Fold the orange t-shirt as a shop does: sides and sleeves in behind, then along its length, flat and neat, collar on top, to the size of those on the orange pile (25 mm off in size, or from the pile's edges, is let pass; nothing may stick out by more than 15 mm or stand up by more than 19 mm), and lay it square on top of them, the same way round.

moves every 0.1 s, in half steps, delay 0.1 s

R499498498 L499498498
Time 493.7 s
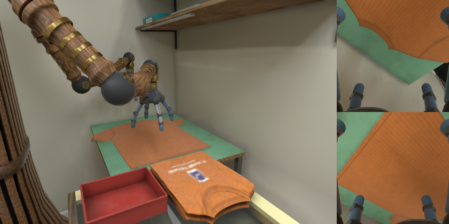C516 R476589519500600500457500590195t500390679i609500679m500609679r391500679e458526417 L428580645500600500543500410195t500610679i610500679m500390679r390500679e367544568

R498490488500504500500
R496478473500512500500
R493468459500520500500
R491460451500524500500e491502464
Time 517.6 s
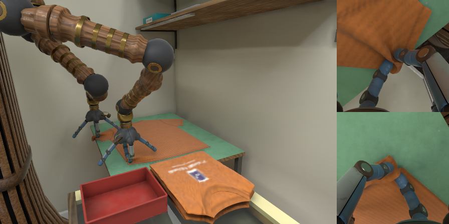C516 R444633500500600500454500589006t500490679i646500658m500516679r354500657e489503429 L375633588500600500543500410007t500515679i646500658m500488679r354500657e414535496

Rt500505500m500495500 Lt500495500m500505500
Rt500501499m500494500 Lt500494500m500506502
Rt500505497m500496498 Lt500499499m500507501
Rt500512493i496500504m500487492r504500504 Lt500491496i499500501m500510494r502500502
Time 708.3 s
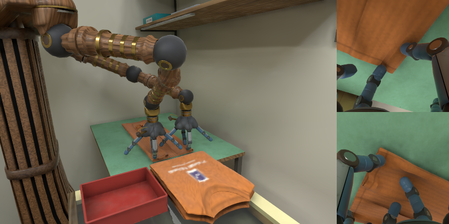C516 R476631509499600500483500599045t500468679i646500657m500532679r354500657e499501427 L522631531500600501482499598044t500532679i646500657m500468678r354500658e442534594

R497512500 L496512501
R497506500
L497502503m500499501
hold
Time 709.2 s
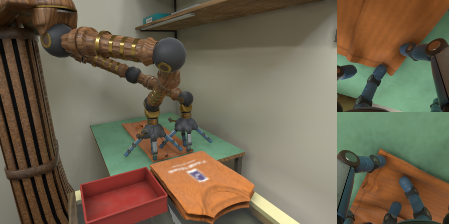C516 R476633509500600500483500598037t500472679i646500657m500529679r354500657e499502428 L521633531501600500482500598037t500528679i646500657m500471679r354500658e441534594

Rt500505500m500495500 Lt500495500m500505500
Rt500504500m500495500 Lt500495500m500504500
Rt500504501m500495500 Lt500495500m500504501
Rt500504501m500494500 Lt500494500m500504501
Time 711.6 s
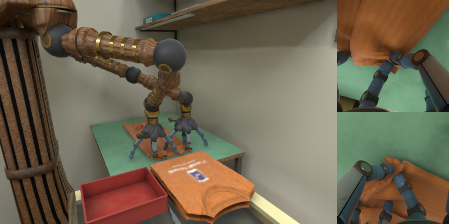C516 R476633511499600500483500599002t500491677i618500675m500512678r382500675e499503429 L521633532501600501482500598002t500510678i620500674m499488677r380500675e441535595

R497502505 L495500507r504500501
R497502505i499500501r501500501 L496500508i498500501
R497502505 Lr502500501
L497500505
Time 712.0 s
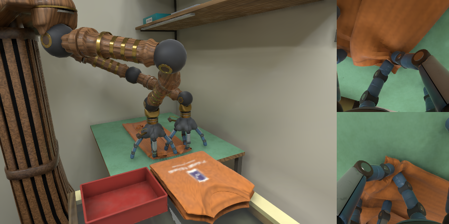C516 R476633512499600500483500598002t500491677i616500677m500512678r384500677e499503430 L521633533501600501482500598002t500510678i616500677m499488677r385500677e441535596

R497502503
hold
hold
R497488503 L497488503e505490496
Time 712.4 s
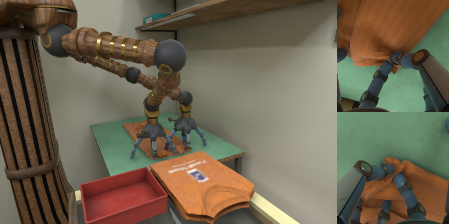C516 R476633512499600500483500598002t500491677i616500677m500512678r384500677e499503430 L521633534501600501482500598002t500510678i616500677m499488677r384500677e441535596

R497476503 L497476503e505484503
R497466500 L497464503e507482505
R497460500 L496460501
R497456500 L497454500
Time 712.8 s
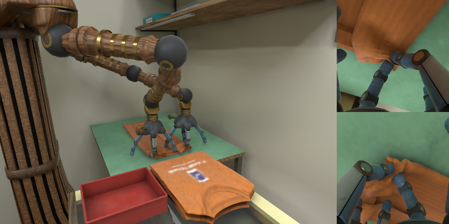C516 R476626512500600500483500599001t500491677i616500677m500512678r384500677e499498429 L521626534501600501482500598001t500510678i616500677m499488677r384500677e441531599

R497456500e503464500 L498454501
R497454500e503460500 L500454500
R499454498 L499454498
R500454497 L499452496
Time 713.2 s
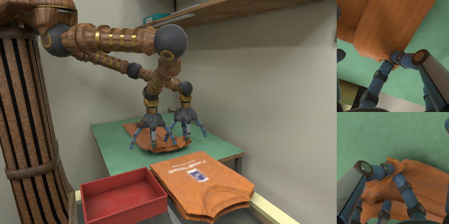C516 R476616512500600500483500599001t500491677i616500677m500512678r384500677e500490427 L521615534501600501482499598001t500510678i616500677m499488677r384500677e443528601

R499454496 L499452496
R499458493 L499456493e509476495
R501462494 L501460494e511476491
R502466496 L499464496e508480494
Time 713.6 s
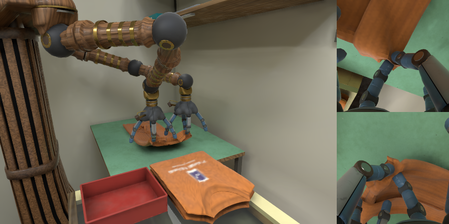C516 R477608510500600501483499599001t500491677i616500677m500512678r384500677e499482425 L522607532501600501482499598001t500510678i616500677m499488677r384500677e444523602

R500472497 L499472496
R499482498 L499482498
L497492500
R497498500
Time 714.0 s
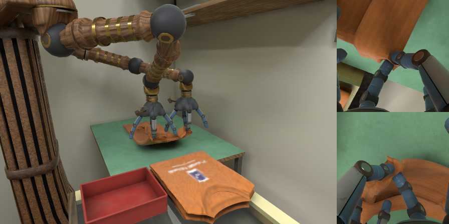C516 R477604510499600500483500599001t500491677i616500677m500512678r384500677e498479423 L522603532500600501482499598001t500510678i616500677m499488677r384500677e445521602

hold
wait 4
R497496500 L498496501
R499484498 L499484498
R499470496 L499468496
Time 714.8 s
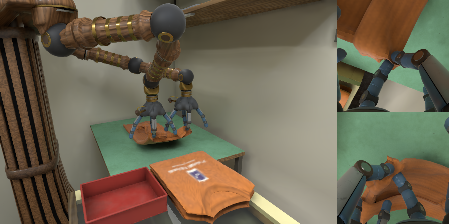C516 R477602509499600500483500598001t500491677i616500677m500512678r384500677e498478423 L522602532500600501482499598001t500510678i616500677m499488677r384500677e445520602

R499462493 L501460492
R501456492e490462488 L502456490
R503454487e487454485 L501454489
R505452488 L503450487
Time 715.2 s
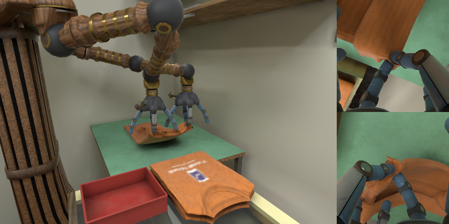C516 R478593507500600500483500598001t500491677i616500677m500512678r384500677e495469420 L523593529501600501482499598001t500510678i616500677m499488677r384500677e447516601

R504450486 L506450485
R504450483 L506448485
R506450479 L506448482e512468477
R508450481 L506448479e512466474
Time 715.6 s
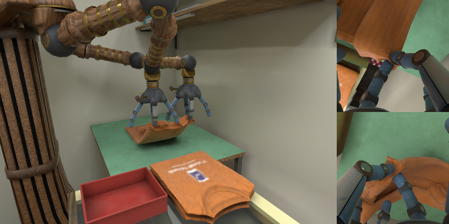C516 R480583503500600500483500598001t500491677i616500677m500512678r384500677e490459414 L525583526500600501482500598001t500510678i616500677m499488677r384500677e449510598

R509450480 L508448478e511470470
R508452475e471478462 L508452475e512474467
R510454474e468500449 L510452474
R511456473e468502451 L511454473
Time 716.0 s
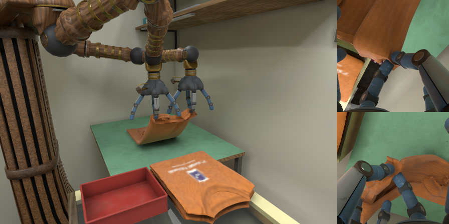C516 R482572498500600500483499598001t500491677i616500677m500512678r384500677e483454406 L527572520500600501482499598001t500510678i616500677m499488677r384500677e451504592

R511458473e469506453 L511456470
R511460473e470514454 L510458471
R511462473e470508457 L508462472
R511466473 L510464474
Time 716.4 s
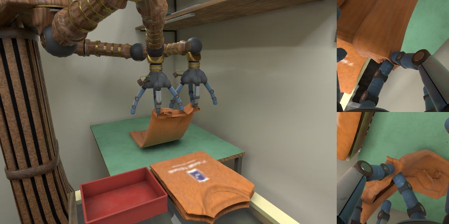C516 R486564492499600501483499598001t500491677i616500677m500512678r384500677e476454395 L530563513500600501483499598001t500510678i616500677m499488677r384500677e453498584

R508470475 L509470477
R506476479 L506474479
R504484489 L504484489
R500494497
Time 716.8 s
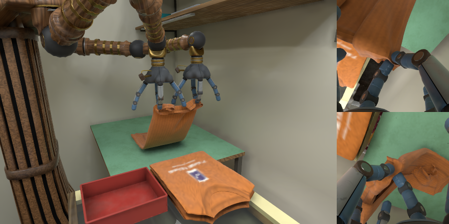C516 R488559487499600501483499598001t500491677i616500677m500512678r384500677e471451391 L533558509500600501483499598001t500510678i616500677m499488677r384500677e454495578

L497498503
hold
hold
hold
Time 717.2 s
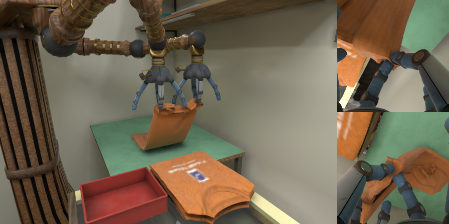C516 R488559487499600500483500598001t500491677i616500677m500512678r384500677e471451391 L533558509500600501482499598001t500510678i616500677m499488677r384500677e454495578

hold
hold
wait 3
R497498500 L497498500
R500498490 L501498492
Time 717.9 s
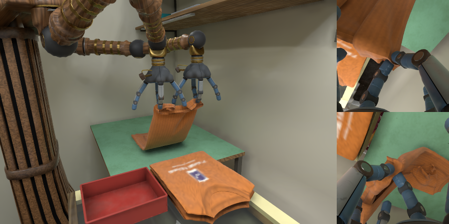C516 R488559487499600500483500598001t500491677i616500677m500512678r384500677e471451391 L533558509500600501482499598001t500510678i616500677m499488677r384500677e454495578

R503498479 L506498482
R507498471 L511498473
R510498468e478498479 L513496469
R510498471 L513496471
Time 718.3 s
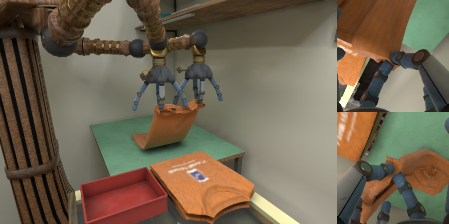C516 R490559482499600500483499599001t500491677i616500677m500512678r384500677e466451387 L535559504500600501483499598002t500510678i616500677m499488677r384500677e454494569

R507496476 L509498480
R503498487 L502498490
R499498498
hold
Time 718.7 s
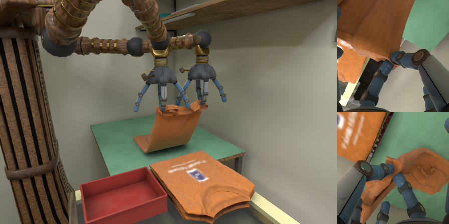C516 R491559478499600501483499598001t500491677i616500677m500512678r384500677e464451385 L538559500500600501482499598002t500510678i616500677m499488677r384500677e453493563

hold
hold
R496498498
R496498498
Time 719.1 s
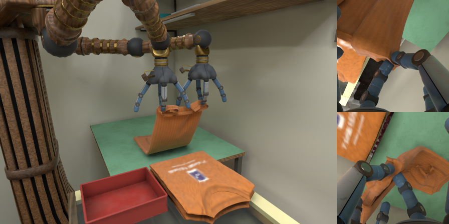C516 R491559478499600500483500598001t500491677i616500677m500512678r384500677e464451384 L538559500500600501482499598002t500510678i616500677m499488677r384500677e453493563

R496498498 L494496499
hold
hold
hold
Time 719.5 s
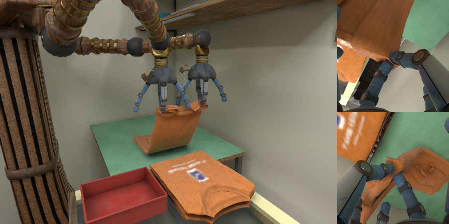C516 R491559477499600500483500598001t500491677i616500677m500512678r384500677e463451384 L538558500500600501482499598002t500510678i616500677m499488677r384500677e453493563

hold
R490502510 L490504510
R487508521 L485510523
R484512528 L483512532
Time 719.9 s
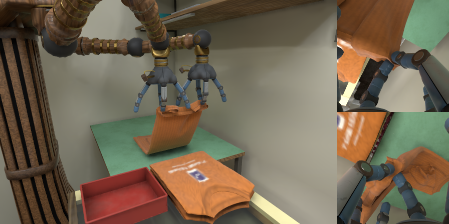C516 R490560479499600500483499598001t500491677i616500677m500512678r384500677e465452386 L537559501501600501482499598001t500510678i616500677m499488677r384500677e454494567

R483512532 L481512534e501510536
R480512535 L480512535e501508536
R479512538 L480512535
R479510538 L479510538
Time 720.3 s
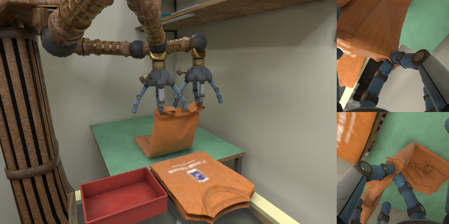C516 R487563486499600500483500599001t500491677i616500677m500512678r384500677e472454391 L533562509501600501482499598002t500510678i616500677m499488677r384500677e453497578

R479510538e534510535 L478508539
R478508539 L478508539
R478506539 L478508539
R479504538 L479504538
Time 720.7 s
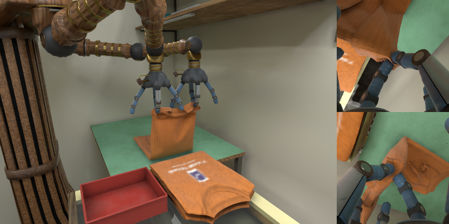C516 R483565494499600500483500599001t500491677i616500677m500512678r384500677e479456399 L529565517501600501482500598002t500510678i616500677m499488677r384500677e452501589

R481502534 L482502535e494504531
R481502531 L483502530e493500529
R483502527 L485500526
R490500516 L488500517
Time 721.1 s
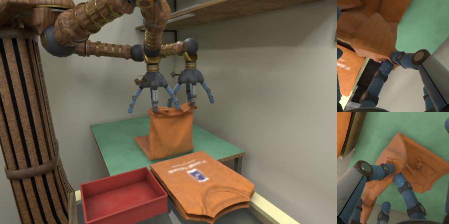C516 R480566501500600500483500599001t500491677i616500677m500512678r384500677e484458405 L526566524501600500482500598002t500510678i616500677m499488677r384500677e451501598

hold
hold
hold
hold
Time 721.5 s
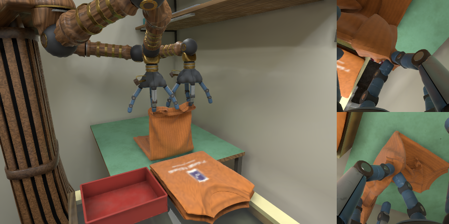C516 R479566502499600500483500599001t500491677i616500677m500512678r384500677e485458405 L525566525500600501482499598002t500510678i616500677m499488677r384500677e450501598

hold
R497498505 L498498504
R497498505 L499498506
hold
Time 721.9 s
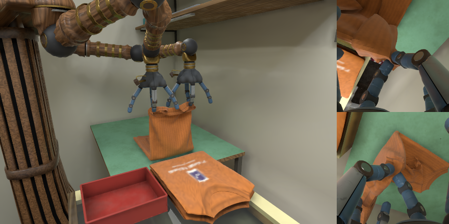C516 R479566503499600500483500598001t500491677i616500677m500512678r384500677e485458406 L526566525500600501482499598002t500510678i616500677m499488677r384500677e450501598

hold
hold
hold
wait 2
R493506511499500498500 L492504509499500498500
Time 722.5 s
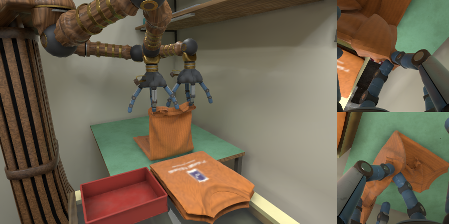C516 R479566503499600500483500598001t500491677i616500677m500512678r384500677e485458406 L526566525500600501482499598002t500510678i616500677m499488677r384500677e450501598

R488514520 L488514517
R485518526496500498500e528514537 L486520527497500500500
R485520526e527512542 L485520526496500498500
R486522527e524514542 L484520528496500498500
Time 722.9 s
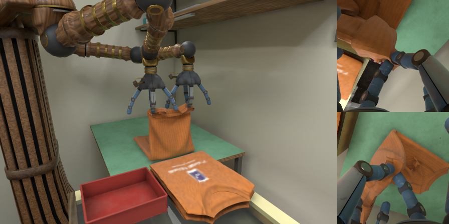C516 R477570507500600498483502598001t500491677i616500677m500512678r384500677e490460413 L524570530502600499482501598002t500510678i616500677m499488677r384500677e448505605

R483522527497500497500e526520541 L483522527
R482524528496500498500e528526547 L484524528497500500500
R483526530496500498500e528526550 L483524530496500498500
R483528532496500498500 L483528532496500498500
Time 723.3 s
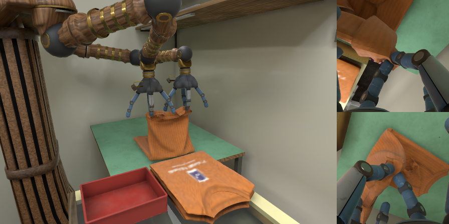C516 R474576513501600496483504598001t500491677i616500677m500512678r384500677e496465424 L521576536502600496483504598002t500510678i616500677m499488677r384500677e445510612

R481528534 L481530534496500498500
R481528534496500498500 L480530535496500498500
R481530534495500497500 L481530534496500498500
R480532535495498497500 L481530534493500498500e475524536
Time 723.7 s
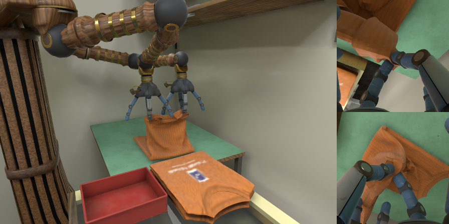C516 R471583520503600493483508598001t500491677i616500677m500512678r384500677e501471436 L517583543504600493483507598001t500510678i616500677m499488677r384500677e440516621

R480532535495498497500 L481532536493500498500
R481532536495500497500 L481532536493500498500
R480532535495500497500e513528569 L480534535495500497500
R481532536495500497500 L480534535495500497500
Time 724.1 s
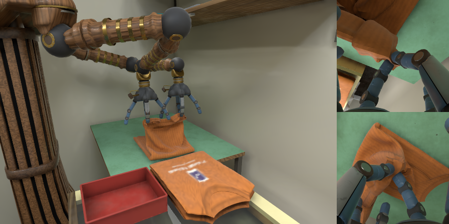C516 R467591528505599488483512598001t500491677i616500677m500512678r384500677e505478451 L514590550506599489483512598001t500509678i616500677m499488677r384500677e433522629

R481532536495500497500 L480532535493500498500
R481534534495500497500 L481534536493500498500
R481534534495500497500 L482532535495500497500
R481532534495500497500 L481532534495500497500
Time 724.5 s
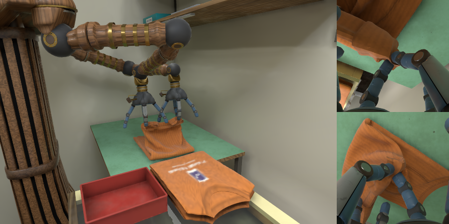C516 R464598535507598484483517597001t500491677i616500677m500512678r384500677e506485465 L510598558508598484483517597001t500509678i616500677m499488677r384500677e425529637

R481532534495500497500 L483532532495500497500e468522527
R481532534495500497500e496526561 L483532532495500497500e468522524
R481532531495500497500e493524558 L483532532496500498500e468522521
R483530530 L481530531496500498500e468522518
